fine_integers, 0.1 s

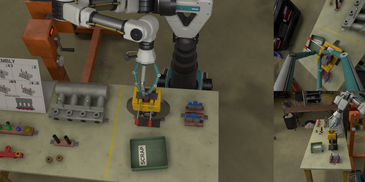R 471 -141 1065, 49 -1 -87, -87 1 -49, 26, tips 0 -19 199, 17 9 200, -17 10 200. Camera 1211 54 2319, -50 -16 -85, -17 98 -8
47143,-14085,106492,-19205,19495,-5119,2582,0,-1915,19939,1656,920,19960,-1712,1002,19965

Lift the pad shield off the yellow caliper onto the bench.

45560,-13818,106148,-19391,18672,-5359,2607,0,-1938,19945,1693,928,19970,-1738,1046,19909
